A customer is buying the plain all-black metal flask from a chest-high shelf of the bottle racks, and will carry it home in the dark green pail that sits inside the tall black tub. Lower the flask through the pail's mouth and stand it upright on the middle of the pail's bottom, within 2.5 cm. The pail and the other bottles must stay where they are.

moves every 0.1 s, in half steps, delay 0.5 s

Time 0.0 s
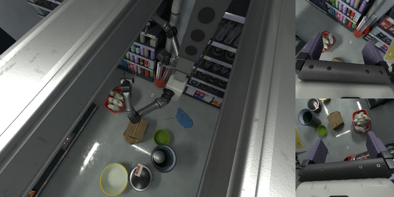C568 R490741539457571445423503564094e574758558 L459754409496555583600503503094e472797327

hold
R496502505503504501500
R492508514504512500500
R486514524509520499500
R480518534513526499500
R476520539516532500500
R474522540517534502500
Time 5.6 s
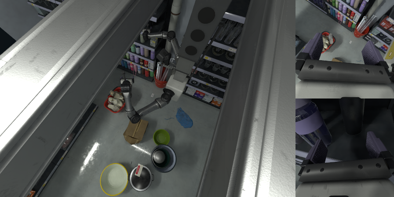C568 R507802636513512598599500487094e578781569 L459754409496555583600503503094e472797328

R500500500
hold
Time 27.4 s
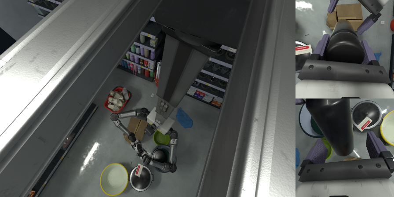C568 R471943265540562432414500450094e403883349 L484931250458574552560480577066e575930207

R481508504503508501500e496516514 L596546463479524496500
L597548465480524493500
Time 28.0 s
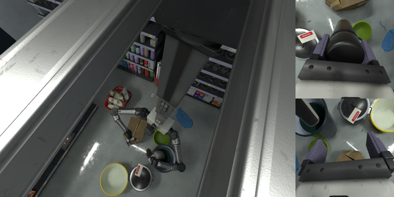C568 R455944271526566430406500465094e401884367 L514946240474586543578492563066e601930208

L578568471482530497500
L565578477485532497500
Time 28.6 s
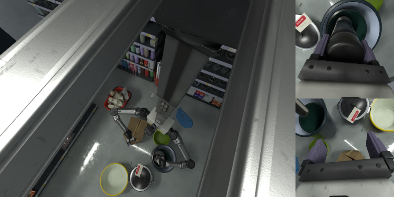C568 R455944271526567430406501466094e400885367 L546966229490596527593500536066e633924218

L502606499500534500500
L500604500500532500500
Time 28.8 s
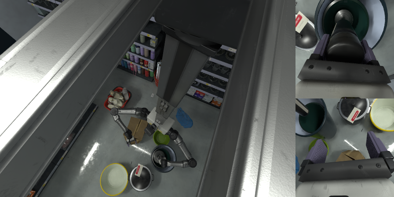C568 R455944271526567430406501466094e400885367 L552975227494597524597500524066e636924221

L500604500499530498500
L502606499499528498500
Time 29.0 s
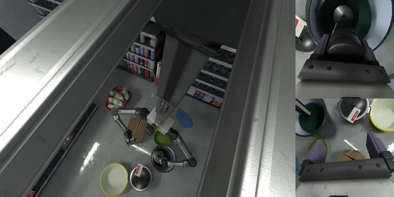C568 R455944271526567430406501466094e400885367 L555987226497597523599500512066e636927222

L502604499498524501500
L500604500498520501500
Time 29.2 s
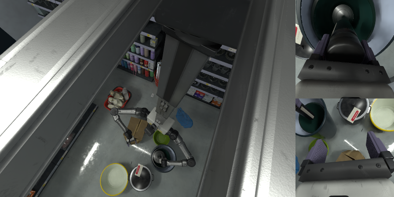C568 R455944271526567430406501466094e400885367 L555996226499597523600500502066e635929221

L500606500500514500500
L500606500500510500500
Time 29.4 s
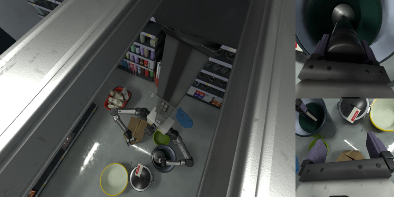C568 R455944271526567430406500466094e400885367 L555999226502597523599500490066e632935222

L500604500500506500500
L500604500
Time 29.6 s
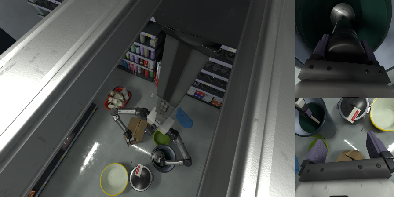C568 R455944271526567430406500466094e400885367 L555999226505597523598500480066e629940222

L500604500
L500604500
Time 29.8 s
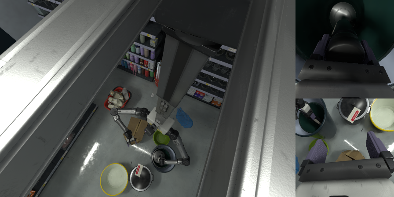C568 R455944271526567430406500466094e400885367 L555999226506597522596500473066e625946223

L500600500
L500594500
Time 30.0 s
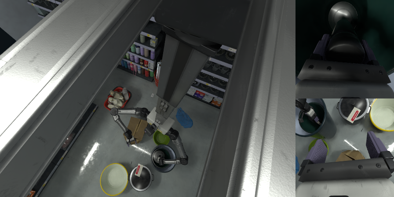C568 R455944271526567430406500466094e400885367 L555999227507597522595500469066e621952225

L499582498
L499568498
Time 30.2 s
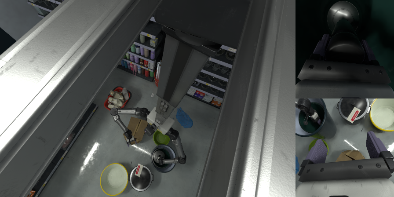C568 R455944271526567430406500466094e400885367 L556999227507597522595500469066e614961228

L499554498
L499540498
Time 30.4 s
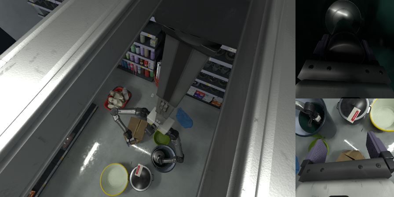C568 R455944271526567430406500466094e400885367 L556999227507597522595500469066e612964230

L501524497
hold
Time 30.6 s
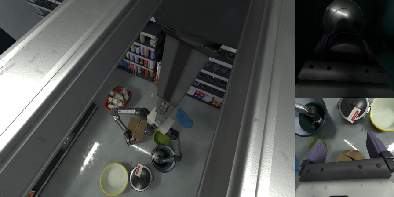C568 R455944271526567430406500466094e400885367 L556999227507597522595500469066e603972235

L501500497
hold
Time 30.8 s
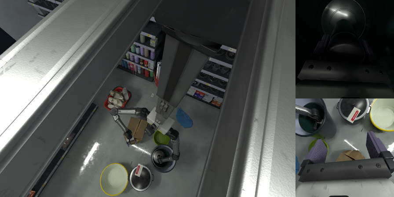C568 R455944271526567430406500466094e400885367 L556999227507597522595500469066e598975238

hold
hold
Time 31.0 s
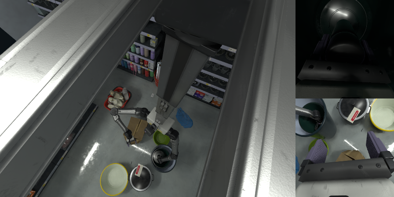C568 R455944271526567430406500466094e400885367 L555999227507597522595500469066e595977240

hold
hold
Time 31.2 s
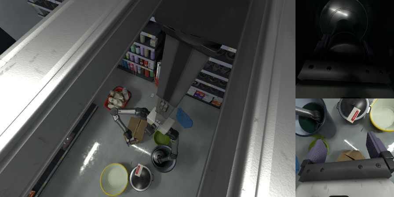C568 R455944271526567430406500466094e400885367 L556999227507597522595500469066e595977240

L499496498
hold
hold
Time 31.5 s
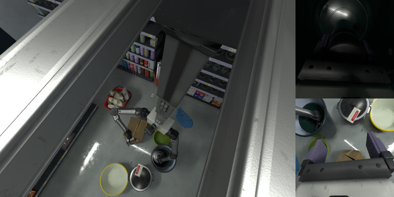C568 R455944271526567430406500466094e400885367 L556999227507597522595500469066e595977240

hold
L500502500
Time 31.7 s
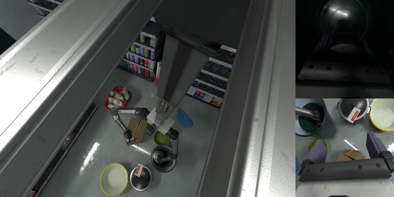C568 R455944271526567430406500466094e400885367 L555999227507597522595500469066e595977240

L500506500
L500510500
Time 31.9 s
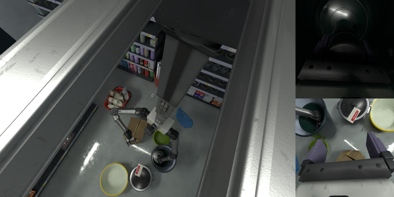C568 R455944271526567430406501466094e400885367 L555999227507597522595500469066e595977240

L500510500
L500510500
L500510500
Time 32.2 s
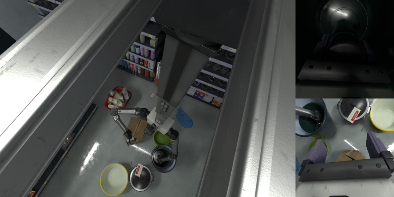C568 R455944271526567430406500466094e400885367 L555999227507597522595500469066e595977240

L500510500
L500500500
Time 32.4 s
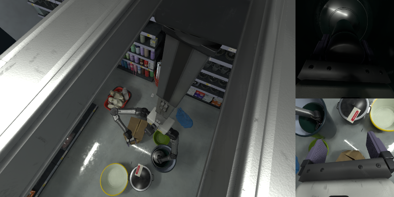C568 R455944271526567430406500466094e400885367 L556999227507597522595500469066e593978241

hold
hold
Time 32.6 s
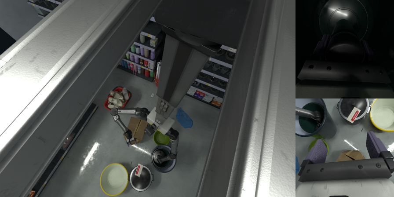C568 R455944271526567430406500466094e400885367 L555999227507597522595500469066e592979241

hold
hold
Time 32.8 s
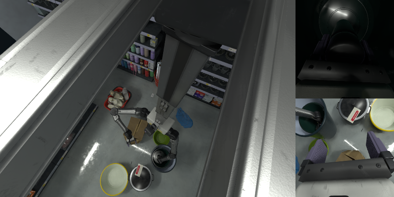C568 R455944271526567430406500466094e400885367 L556999227507597522595500469066e592979242

hold
L497500499500500500528
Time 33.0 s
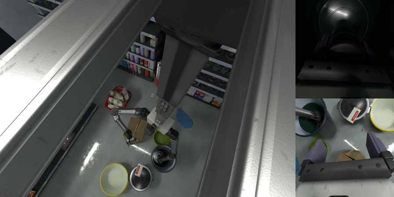C568 R455944271526567430406501466094e400885367 L556999227507597522595500469066e592979241

hold
hold
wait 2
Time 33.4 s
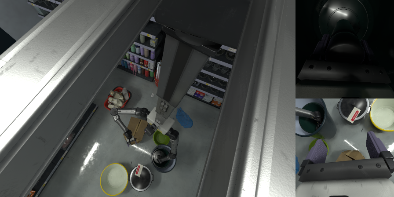C568 R455944271526567430406501466094e400885367 L556999227507597522595500469066e592979241

hold
hold
hold
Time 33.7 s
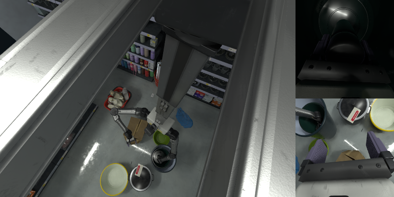C568 R455944271526567430406500466094e400885367 L556999227507597522595500469066e592979241

hold
hold
L501494502
